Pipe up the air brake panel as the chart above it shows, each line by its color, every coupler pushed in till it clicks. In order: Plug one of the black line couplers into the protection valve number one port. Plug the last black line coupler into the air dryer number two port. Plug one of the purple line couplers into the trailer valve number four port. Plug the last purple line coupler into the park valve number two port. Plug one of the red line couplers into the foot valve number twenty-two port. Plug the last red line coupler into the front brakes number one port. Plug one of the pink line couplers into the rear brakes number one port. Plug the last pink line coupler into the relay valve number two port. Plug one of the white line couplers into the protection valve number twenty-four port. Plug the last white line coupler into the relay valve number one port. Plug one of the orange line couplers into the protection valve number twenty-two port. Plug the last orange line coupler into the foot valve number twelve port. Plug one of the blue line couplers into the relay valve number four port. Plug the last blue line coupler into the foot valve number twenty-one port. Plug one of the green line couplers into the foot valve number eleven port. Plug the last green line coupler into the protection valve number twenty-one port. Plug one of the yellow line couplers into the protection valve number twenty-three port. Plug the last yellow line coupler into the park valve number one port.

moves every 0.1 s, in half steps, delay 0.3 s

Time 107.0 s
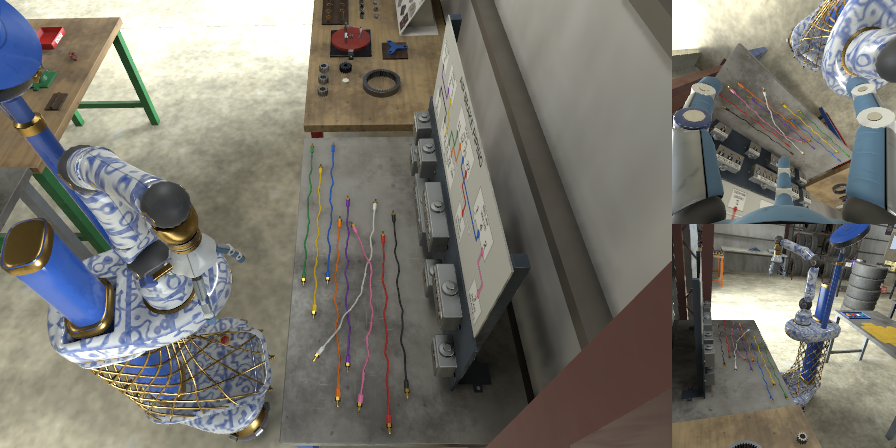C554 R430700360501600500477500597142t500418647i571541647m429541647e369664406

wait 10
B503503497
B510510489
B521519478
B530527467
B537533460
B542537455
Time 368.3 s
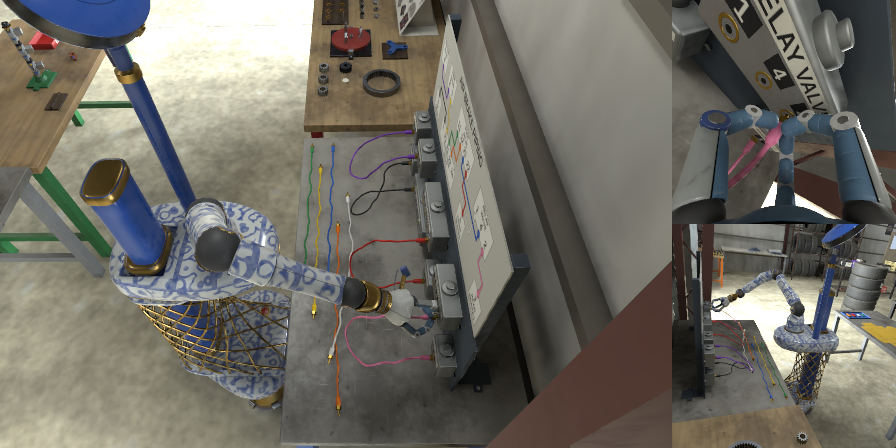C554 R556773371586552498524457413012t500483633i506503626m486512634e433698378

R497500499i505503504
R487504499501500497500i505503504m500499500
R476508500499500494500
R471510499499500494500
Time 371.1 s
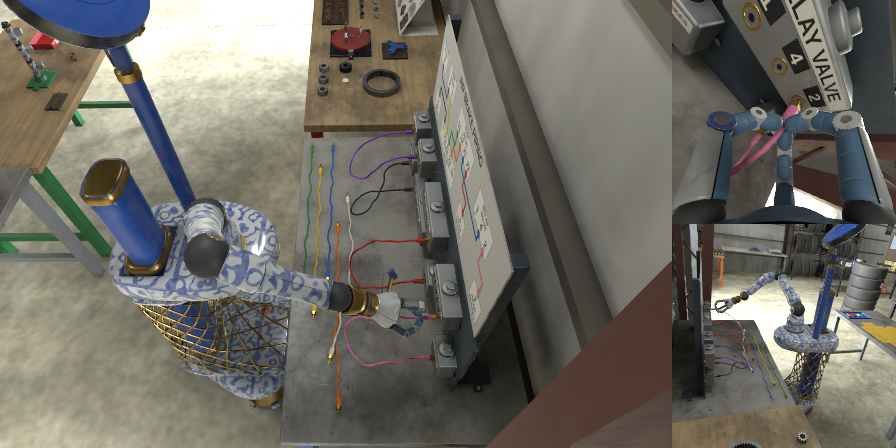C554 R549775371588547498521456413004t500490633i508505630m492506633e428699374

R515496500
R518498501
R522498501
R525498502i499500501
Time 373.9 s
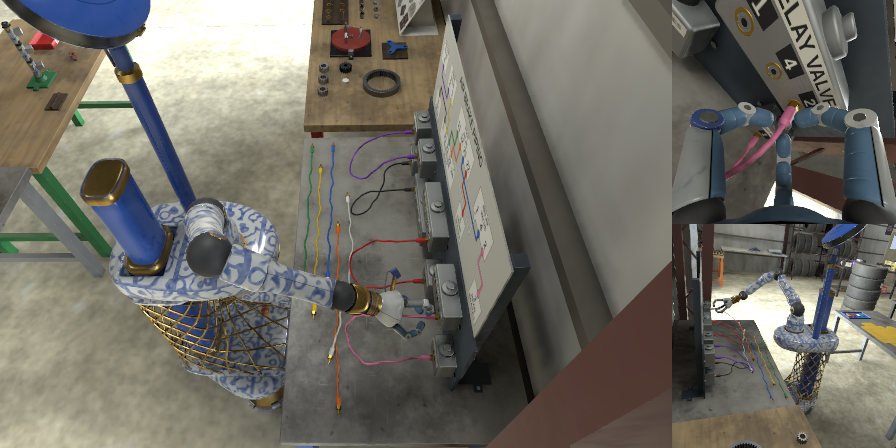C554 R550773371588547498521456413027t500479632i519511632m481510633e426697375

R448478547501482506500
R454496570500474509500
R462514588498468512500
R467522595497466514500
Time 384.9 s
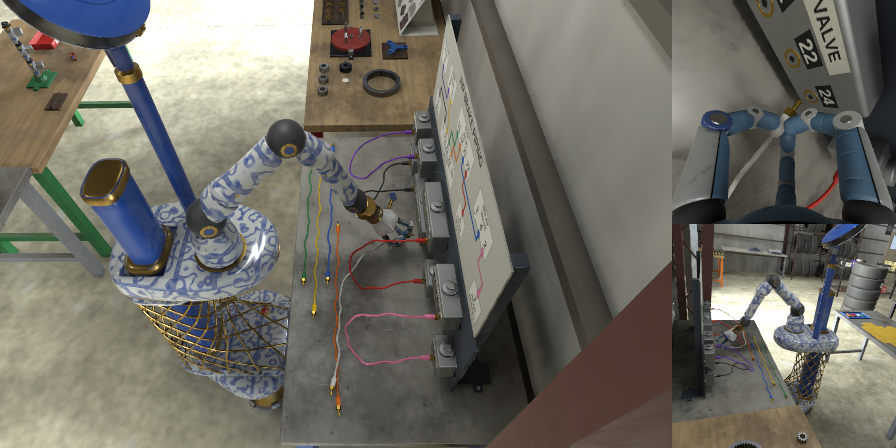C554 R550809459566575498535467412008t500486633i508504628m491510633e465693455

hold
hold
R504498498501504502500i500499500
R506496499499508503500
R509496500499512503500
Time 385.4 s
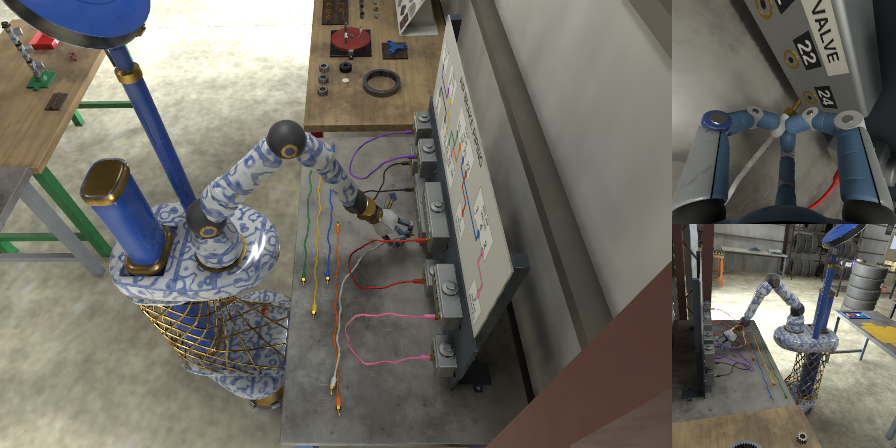C554 R550809459567574498534467412009t500486633i509505629m491510633e465693454

R512494502501514502500
R509494500501512502500
R507496501498510501500
R506500498
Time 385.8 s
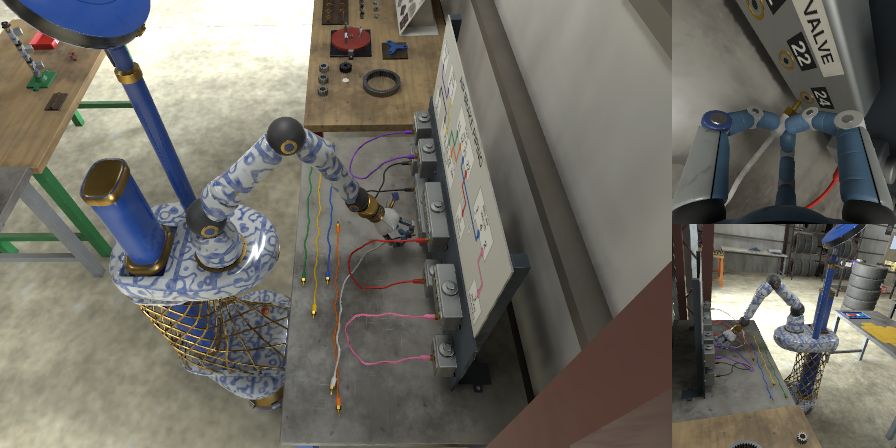C554 R552808459565575493528468410009t500486633i509505629m491510633e464694461

R506504498i499500499
R506506493
R507506495
R506502499
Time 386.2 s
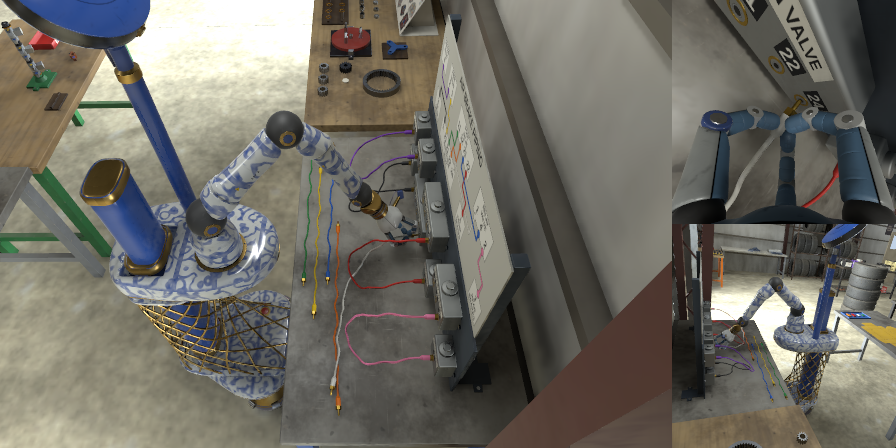C554 R553808459565576490524467409009t500486633i509505629m491510633e464696466

R505498502
R505496502501498497500
R507496501500496496500i500500501m505493495
R506496499499496492500t500506496i499499500
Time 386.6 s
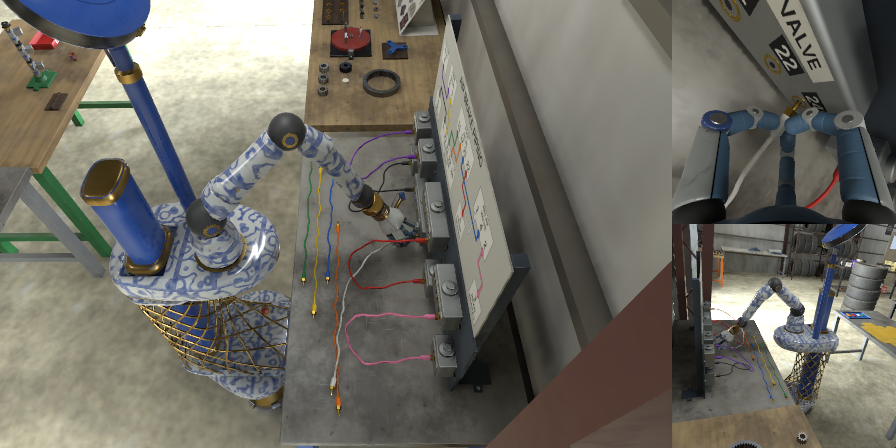C554 R555808459565576490524467409009t500486633i508505628m491510633e465697466

R505496502499496487500m507493494
R503496503500496491500
hold
Ri499500500
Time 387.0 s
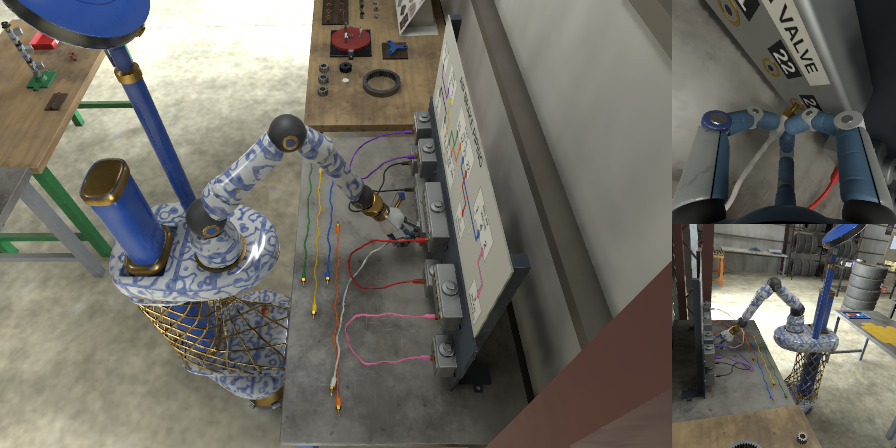C554 R555808459568573491525465410009t500486633i508505628m490510633e466696462

hold
R503498501499500498500t500507495i498499499m508492493
R504498500499500492500t500510494i495497497m511490490
R504498500498500486500
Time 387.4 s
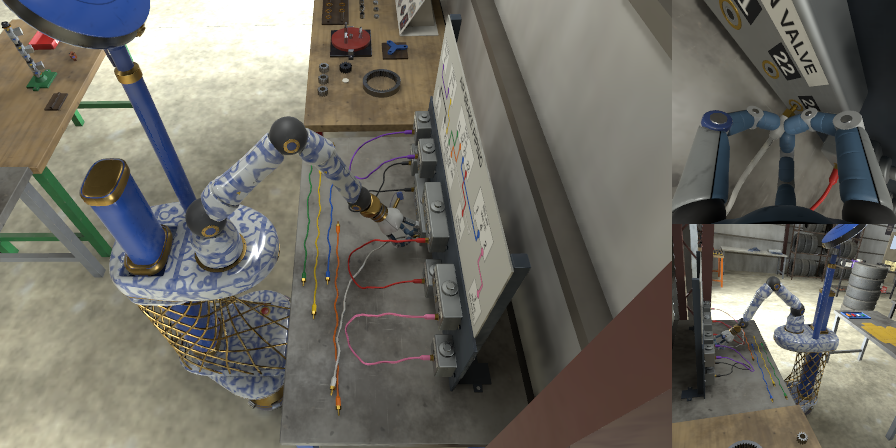C554 R555808459570571492525465410008t500486632i508504628m491510633e466696461

R506498499498500481500m512489490
R507498501498498481500t500510493
R509498500498498481500i497499499
R507498501499500483500
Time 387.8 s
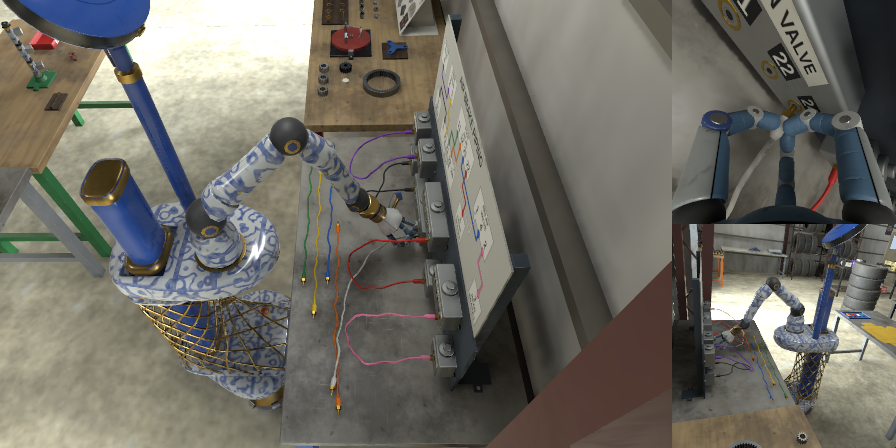C554 R556807459576565491522462410007t500487633i506503626m491510633e467697460

R505498502
hold
hold
hold
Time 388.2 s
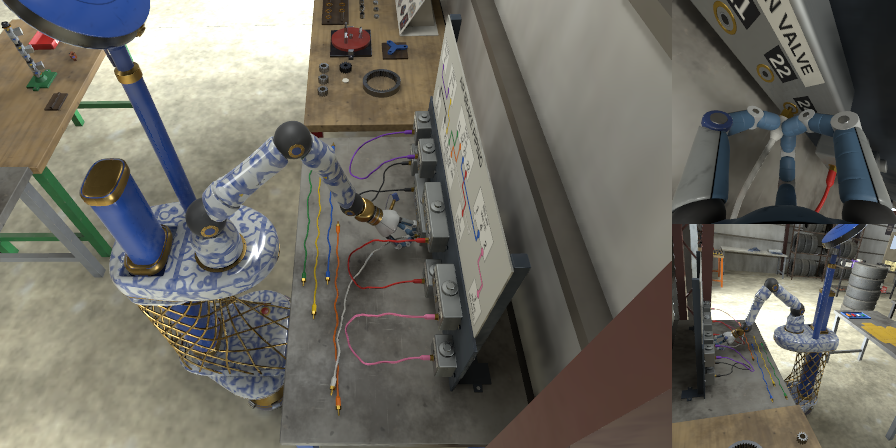C554 R557807459582557490518459411007t500487633i506503626m492511633e469699460

R500500500500498496500t500505497i499500500m506493495
R496502500499496492500t500499500i499500500m501500500
R489506500500494489500i501500500m499500500
R481508502500494489500t500498500i502501500m498501500
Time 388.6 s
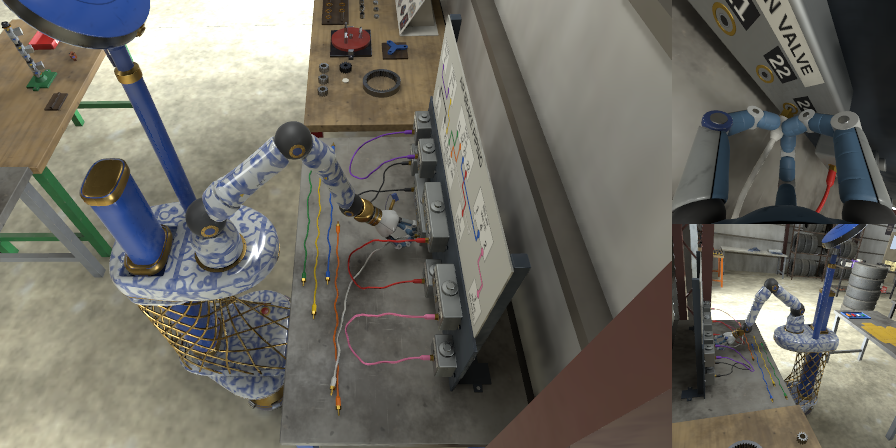C554 R557807459582556490518459411007t500487633i506503626m491511633e469700460

R480508500500494489500t500498500i502501500m497501500
R485508500499496492500t500497500i502501500m497501500
R491506500500498496500t500496500i506504502m494501500
R496502502i508505505m495499500
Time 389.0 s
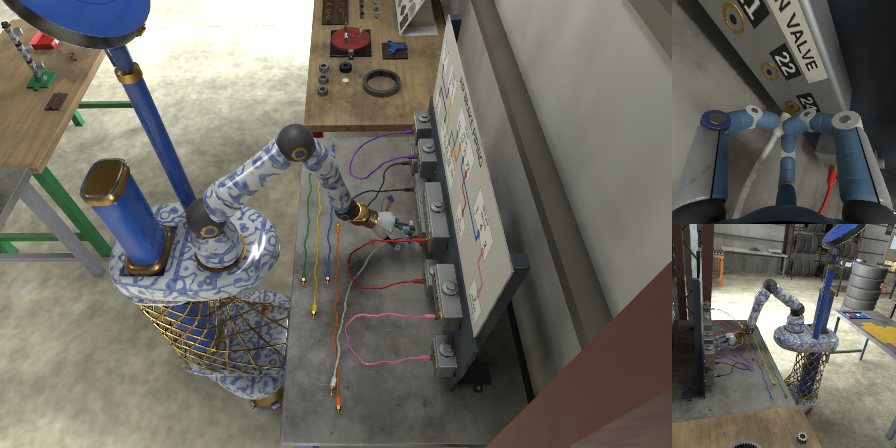C554 R554808459587549494518457412011t500484633i508504627m490512633e471702459

Ri509506506m496498500
Rt500505500i502501504m502495500
Rt500506499i497499501m504495499
Rt500506500i496498500m505496499
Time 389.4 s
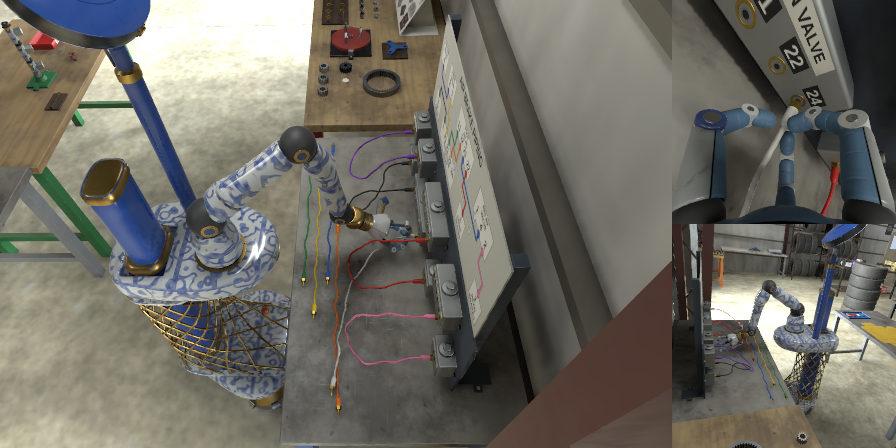C554 R553809459588547494518456412021t500481633i515508630m485512633e471702459

Rt500505500i495497500m505497500
Rt500504500i500499500m504497500
Rt500504500m505497500
Rt500505500i500501499m506497499
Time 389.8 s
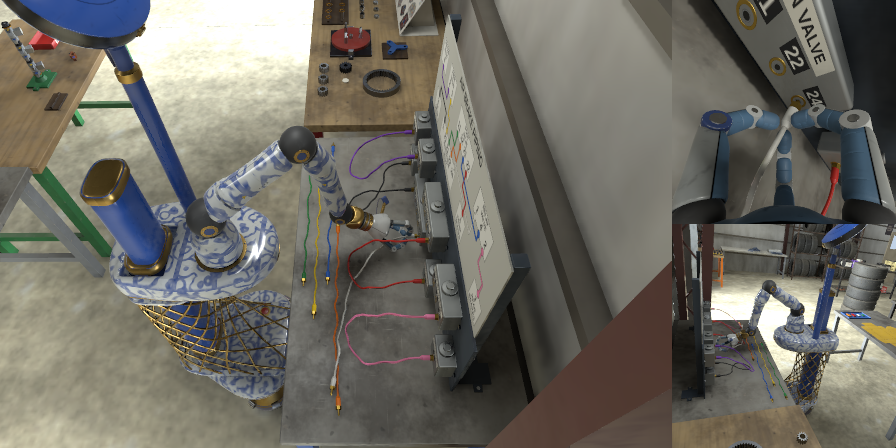C554 R553809459588547494518456412012t500488633i514508633m488506633e471702459

Rt500500499i498499499m503499498
Rt500504496i492496496m508496494
hold
Rt500504497i494497497m507497495
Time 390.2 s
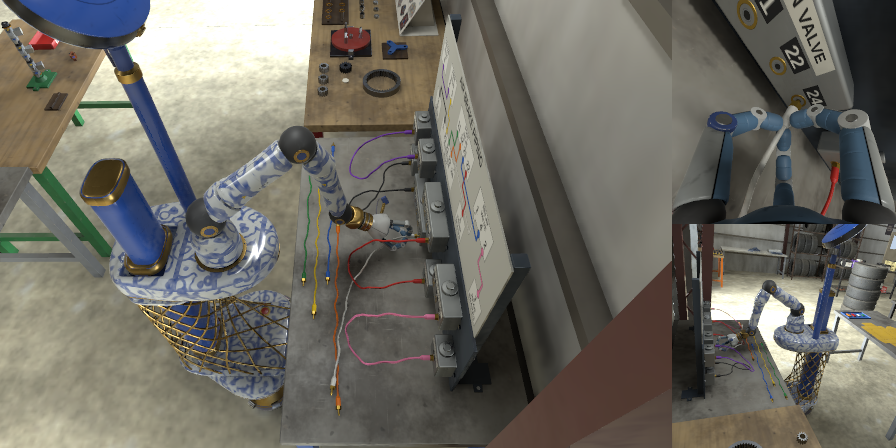C554 R552809459588547494518456412009t500490634i514508633m490506634e471702459

Rt500504498m507497496
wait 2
R502500499
R504498498
R506496499
R511494500
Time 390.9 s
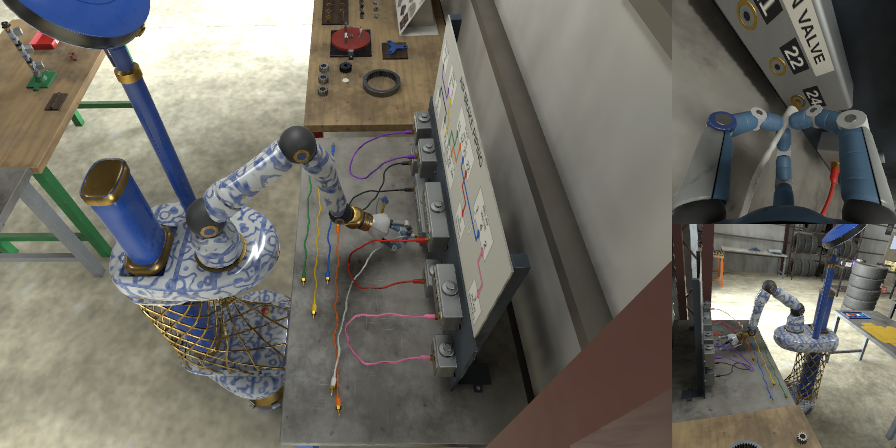C554 R553809459588547494518456412008t500490633i513507632m490505634e471702459

R515494500
R517496499t500505497i494496497m508496495
R521498498499500498500t500506497i493496496m509495494
R525500498
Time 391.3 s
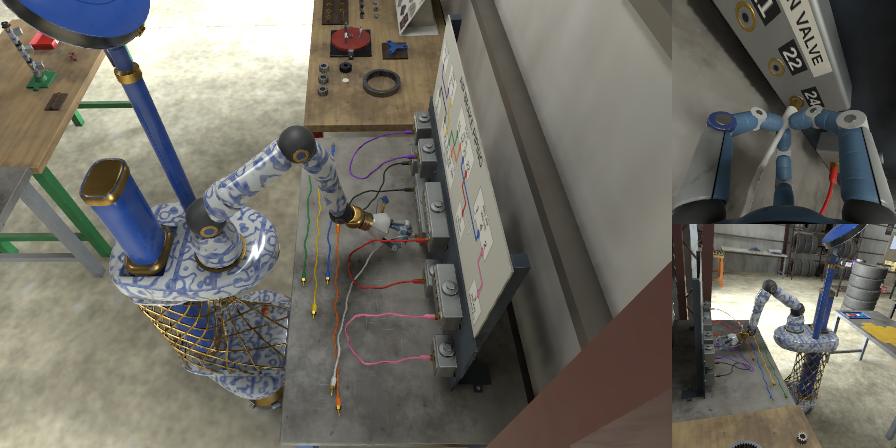C554 R553808459588548494518456412008t500490633i512507632m490505634e471702459

R526500500t500507496i492496495m511495493
R525498498
Rt500508495i491495494m513494492
R521500498
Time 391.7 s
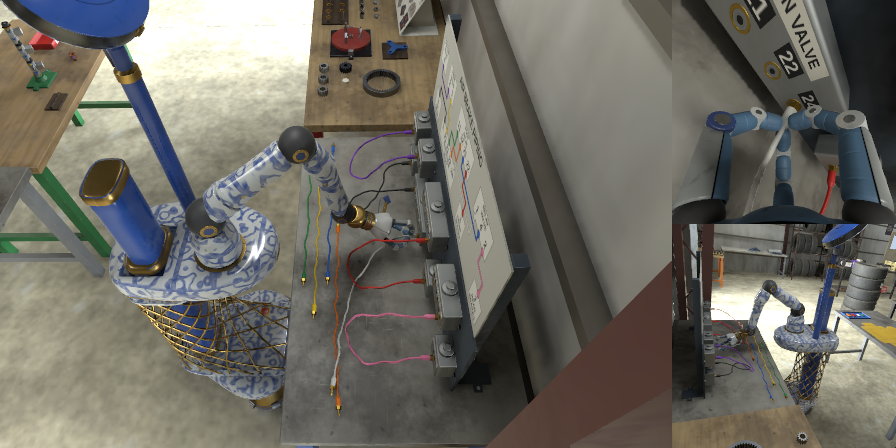C554 R555808459588547494518456412008t500489633i512507632m489505633e471702459

R506502499t500510494i491495496m515494491
R496502500
R495502498t500511493i490495495m516493489
Rt500512492i489494493m516492488
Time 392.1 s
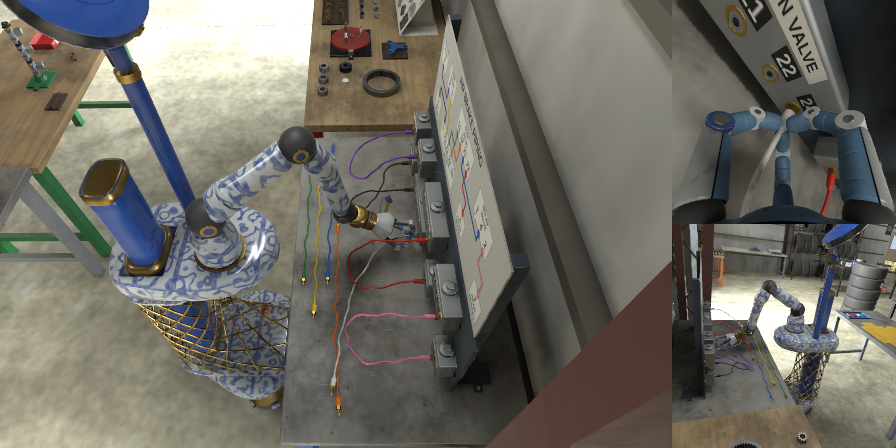C554 R555807459588547494518456412008t500489633i510506629m488505633e471703459

Ri488493492m517492487
hold
Rt500513491i487493491m518491486
Rt500513490i486492490m519490485
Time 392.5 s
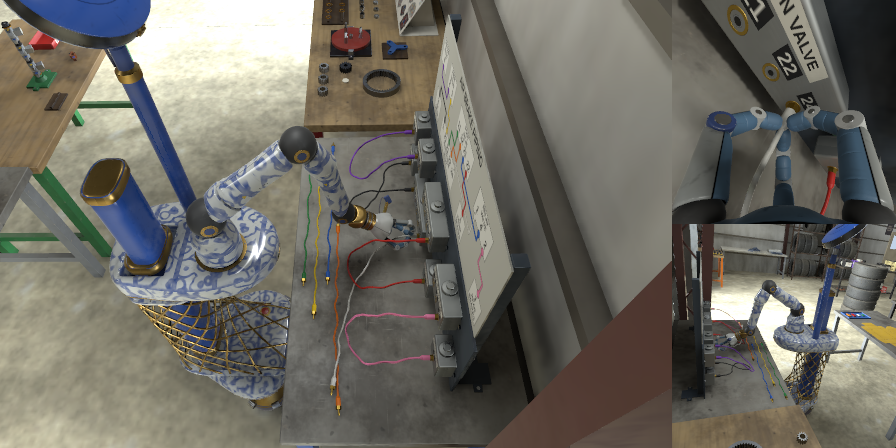C554 R555808459588547494518456412008t500489634i511506631m489505634e471702459

hold
Rt500514489i485491489m520489483
Rt500515488i484491488m520489482
hold
Rt500516487i483490486m522488480
hold
Rt500517486i482490485m523488479
hold
Rt500518485i481489484m524487477
hold
Ri480489483m525487476
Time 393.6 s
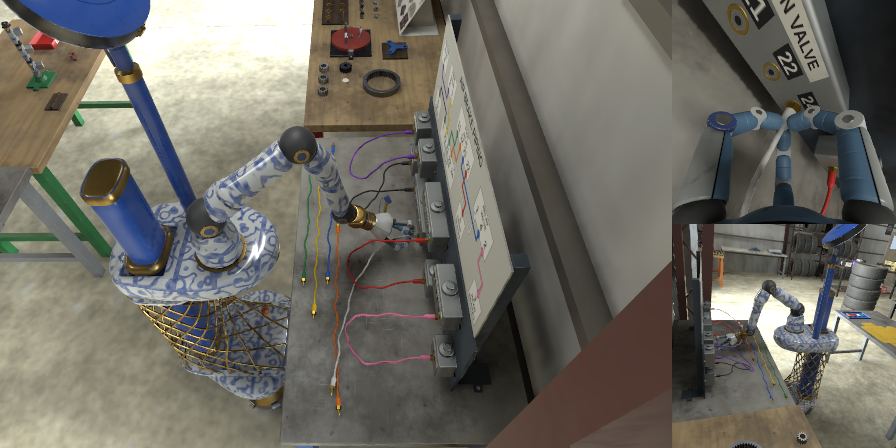C554 R555808459588547494518456412008t500489634i511506631m489505634e471702459

Rt500519484i479488482m525486475
hold
Rt500520483i478488481m526486474
Rt500520482i478487479m527485472
hold
Rt500518484i479488482m525487475
Rt500508492i490494492m513493487
Rt500495497i503502500m498502496
Rt500490499i508505502m492505498
Rt500489499i509507503m491506499
Rt500493501i506505503m493505501
Rt500498500i502502501m498502500
hold
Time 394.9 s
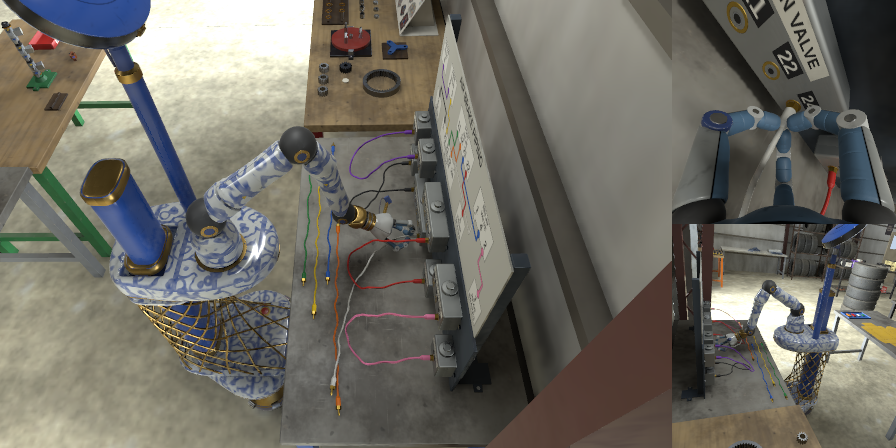C554 R555808459588547494518456412018t500482632i515508631m485508632e471702459

R492494501i500499500
R477486501
R464480503501500506500
R453484503500500515500
